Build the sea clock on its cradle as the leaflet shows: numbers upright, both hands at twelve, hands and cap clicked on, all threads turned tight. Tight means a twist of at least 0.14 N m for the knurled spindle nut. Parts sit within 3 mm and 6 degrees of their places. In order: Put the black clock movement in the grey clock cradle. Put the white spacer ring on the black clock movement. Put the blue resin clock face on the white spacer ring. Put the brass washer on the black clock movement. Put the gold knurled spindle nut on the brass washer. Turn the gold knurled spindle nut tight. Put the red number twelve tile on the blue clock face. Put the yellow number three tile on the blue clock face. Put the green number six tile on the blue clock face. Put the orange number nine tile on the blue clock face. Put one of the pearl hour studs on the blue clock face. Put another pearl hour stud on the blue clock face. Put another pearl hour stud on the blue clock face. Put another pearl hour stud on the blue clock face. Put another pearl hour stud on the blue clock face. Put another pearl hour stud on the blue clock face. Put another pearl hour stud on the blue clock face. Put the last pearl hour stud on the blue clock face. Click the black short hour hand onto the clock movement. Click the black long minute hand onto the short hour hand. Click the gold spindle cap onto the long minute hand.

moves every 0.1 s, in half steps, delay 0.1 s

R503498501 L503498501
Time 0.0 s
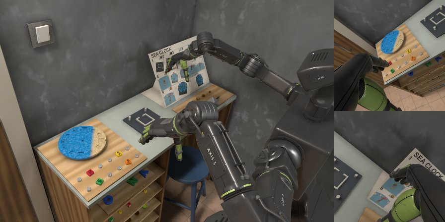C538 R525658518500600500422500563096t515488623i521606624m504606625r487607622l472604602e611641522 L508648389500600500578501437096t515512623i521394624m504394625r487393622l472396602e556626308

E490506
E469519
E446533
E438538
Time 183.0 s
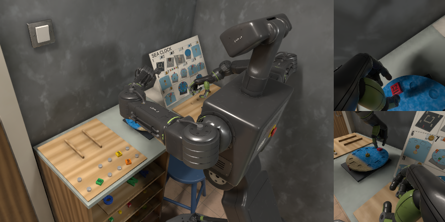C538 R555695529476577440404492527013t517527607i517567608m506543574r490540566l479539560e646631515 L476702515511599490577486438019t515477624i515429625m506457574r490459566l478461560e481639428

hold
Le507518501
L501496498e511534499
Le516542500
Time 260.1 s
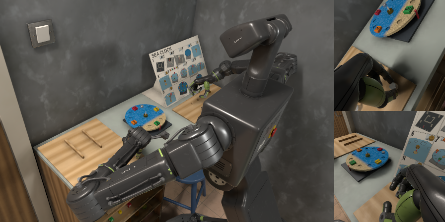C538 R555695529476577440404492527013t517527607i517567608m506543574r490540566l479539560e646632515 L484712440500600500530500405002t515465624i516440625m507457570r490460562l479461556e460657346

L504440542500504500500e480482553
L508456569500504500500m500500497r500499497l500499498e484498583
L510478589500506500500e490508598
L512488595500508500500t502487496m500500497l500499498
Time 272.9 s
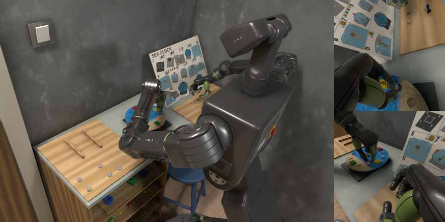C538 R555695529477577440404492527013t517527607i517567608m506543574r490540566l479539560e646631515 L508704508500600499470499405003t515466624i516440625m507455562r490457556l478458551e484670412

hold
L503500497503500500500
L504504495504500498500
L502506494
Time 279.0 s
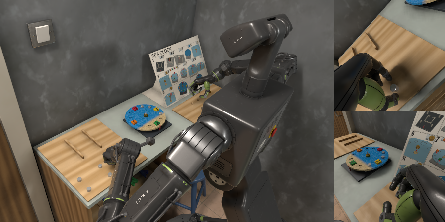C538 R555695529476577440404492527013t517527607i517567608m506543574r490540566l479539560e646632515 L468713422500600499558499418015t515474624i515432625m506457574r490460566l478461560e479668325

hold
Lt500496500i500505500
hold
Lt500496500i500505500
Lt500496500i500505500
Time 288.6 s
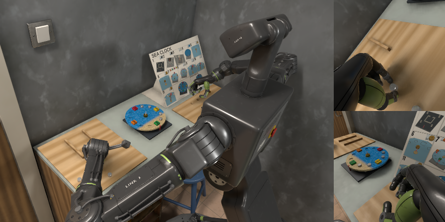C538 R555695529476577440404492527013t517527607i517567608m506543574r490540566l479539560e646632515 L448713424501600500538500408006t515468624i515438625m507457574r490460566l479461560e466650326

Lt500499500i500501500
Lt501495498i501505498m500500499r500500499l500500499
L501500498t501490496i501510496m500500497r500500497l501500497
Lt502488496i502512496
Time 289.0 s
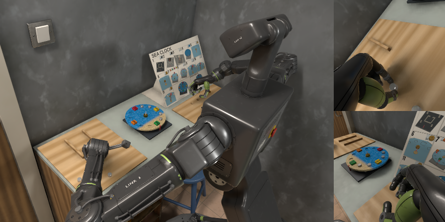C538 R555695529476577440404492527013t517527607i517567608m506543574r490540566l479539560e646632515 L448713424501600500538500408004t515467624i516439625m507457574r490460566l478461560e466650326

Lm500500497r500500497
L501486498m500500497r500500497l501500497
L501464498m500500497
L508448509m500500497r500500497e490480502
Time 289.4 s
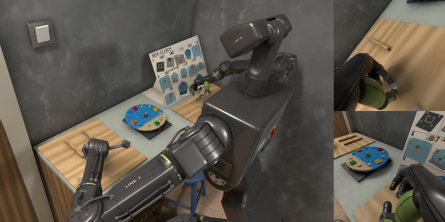C538 R555695529476577440404492527013t517527607i517567608m506543574r490540566l479539560e646632515 L449713424501600500538500408003t515466624i516441625m507456570r490460562l479461556e466650326

L523440529m500500497r500499497l500500498
L541452551
L557474570m500500497r500499498l500500498
L565490579
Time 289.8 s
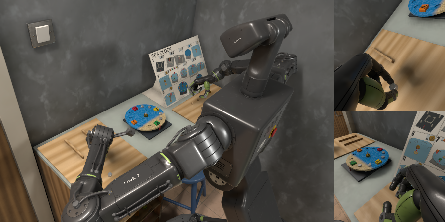C538 R555695529476577440404492527013t517527607i517567608m506543574r490540566l479539560e646632515 L453702430501600500539500408003t515466624i516441625m507456566r490460559l479461554e463649331

L565496582m500499497r500499498l500499498
L565494582
L566494580
L566494580r499499499l500499499
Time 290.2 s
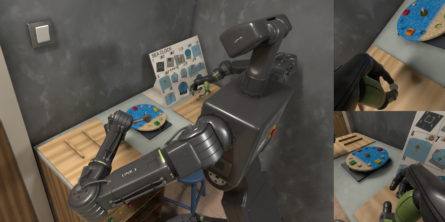C538 R555695529477577440404492527013t517527607i517567608m506543574r490540566l479539560e646632515 L467700448501600500538500408003t515466624i516441625m507455563r490459557l479460551e461660350

L566494580e508526604
L566494580
L565494579502500501500
L562498576
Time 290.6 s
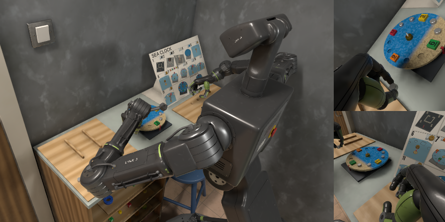C538 R555695529476577440404492527013t517527607i517567608m506543574r490540566l479539560e646632515 L482700466501600500538500408003t515466624i516441625m507455563r490458556l478459551e463667373

L557502570
L545512552
L526526529
L511526512
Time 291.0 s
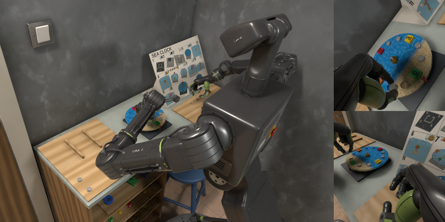C538 R555695529476577440404492527013t517527607i517567608m506543574r490540566l479539560e646632515 L494701481500600500538500408003t515466624i516441625m507455563r490458556l478459551e470670391

L504512501
hold
hold
L501500496502500501500
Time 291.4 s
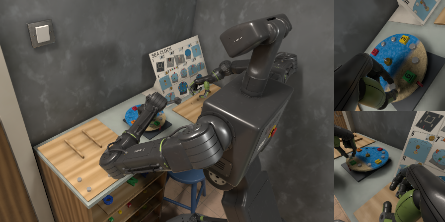C538 R555695529477577440404492527013t517527607i517567608m506543574r490540566l479539560e646632515 L496705483500600500538500408003t515466624i516441625m507455563r490458556l478459551e472672392

L501502496
L501504496502500501500
L498506496
L500506497
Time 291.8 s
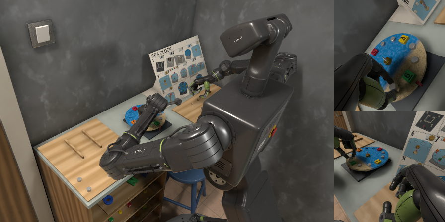C538 R555695529476577440404492527013t517527607i517567608m506543574r490540566l479539560e646632515 L496705483499600501538501408003t515466624i516441625m507455563r490458556l478459551e472672391

L500504497
hold
hold
hold
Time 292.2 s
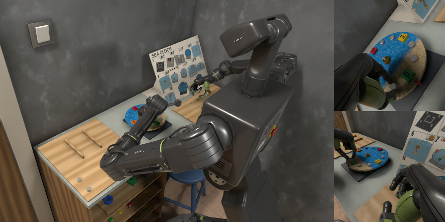C538 R555695529476577440404492527013t517527607i517567608m506543574r490540566l479539560e646632515 L496707483499600501538501408003t515466624i516441625m507455563r490458556l478459551e472673391

Lt501494498i501505498
Lt500501500i500501500
Lt500502500i500498500
Lt500504500i500496500
Lt500506500i499494500m500500502r500501502l500501501
Li499494500m500503504r500502506l501502505
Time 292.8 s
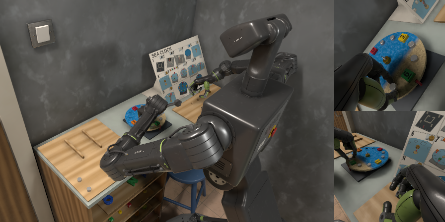C538 R555695529476577440404492527013t517527607i517567608m506543574r490540566l479539560e646632515 L496707483499600501538501408008t515470624i516437625m507455563r490458556l478459551e472673391

Lm500502507r500501505
Lm499500506
Lm499499505r500500502l500500502
L501496498m500499504r500500502
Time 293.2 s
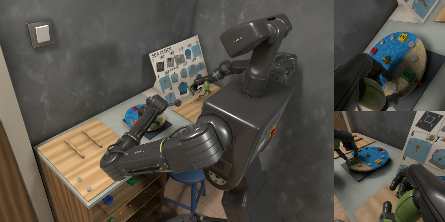C538 R555695529476577440404492527013t517527607i517567608m506543574r490540566l479539560e646632515 L496707483499600501538501408014t515474624i515432625m506457570r490459561l479461555e472673391

L500484497m500500502r500500502l500500502
L498464493m500500502r500500502e488480508
L487458474m500500502r500500502l501500502
L473466444500502500500r500500502
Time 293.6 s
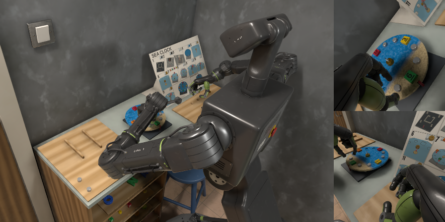C538 R555695529476577440404492527013t517527607i517567608m506543574r490540566l479539560e646632515 L495702482499600501538502408014t515474624i515432625m506457573r490459564l478461558e471671391

L459482417500504500500r500500502l500500502
L454494405498504499500l500500501
L453504402498504499500
L454504405500504500500
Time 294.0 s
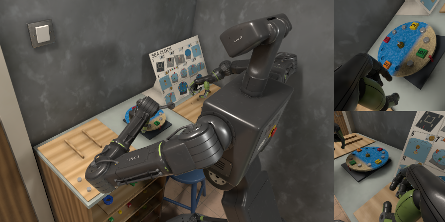C538 R555695529476577440404492527013t517527607i517567608m506543574r490540566l479539560e646632515 L486699465499600501536501407014t515474624i515432625m506457574r490459566l478461559e465668376

L454504405498504499500e484464386
L454504405498504499500
L453506402498504499500
L453506402498506499500
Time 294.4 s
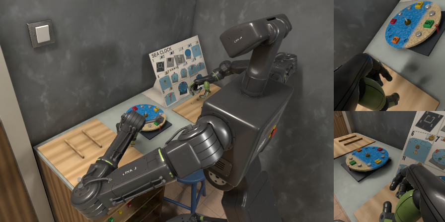C538 R555695529476577440404492527013t517527607i517567608m506543574r490540566l479539560e646632515 L476700444500600501533501406015t515474624i515432625m506457574r490459566l478461559e462661350

L452504404
L452504404500504500500
L455510409
L461518421500502500500
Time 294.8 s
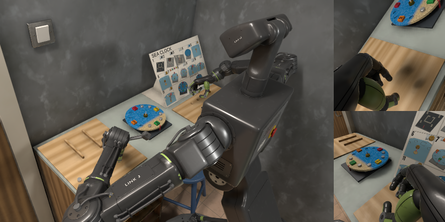C538 R555695529476577440404492527013t517527607i517567608m506543574r490540566l479539560e646632515 L465702423500600500530500405015t515474624i515432625m506457574r490459566l478461559e465648326

L472530443
L484538469
L495532488
L501516496
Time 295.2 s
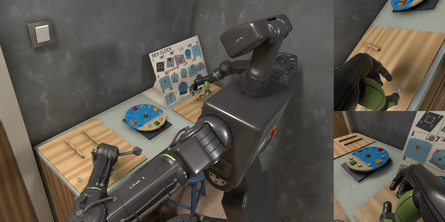C538 R555695529476577440404492527013t517527607i517567608m506543574r490540566l479539560e646632515 L460708413500600500529500404015t515474624i515432625m506457574r490459566l478461559e470639317

hold
hold
hold
L500498500
Le505512497
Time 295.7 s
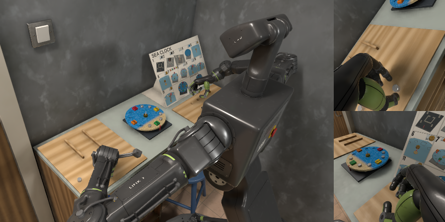C538 R555695529476577440404492527013t517527607i517567608m506543574r490540566l479539560e646632515 L460710413500600500530500404015t515474624i515432625m506457574r490459566l478461559e470640316

Le510522498
Le512524495
L498498499e514528496
Le518534494
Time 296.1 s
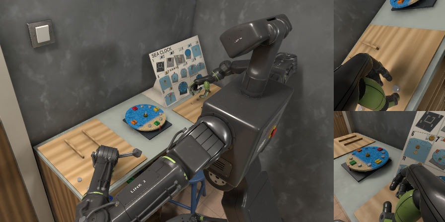C538 R555695529476577440404492527013t517527607i517567608m506543574r490540566l479539560e646632515 L460710413500600500530500404015t515474624i515432625m506457574r490459566l478461559e472643316

Le519536495
Le523540498
Le526546500
Le530552501
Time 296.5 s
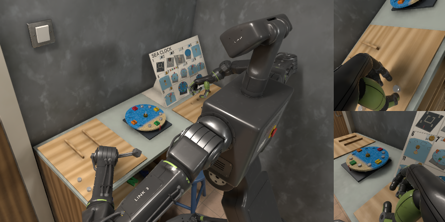C538 R555695529476577440404492527013t517527607i517567608m506543574r490540566l479539560e646632515 L460710413500600500530500404015t515474624i515432625m506457574r490459566l478461559e476651315

L500498500e533558504
Le538564510
Le543568514
L500498497e546570522
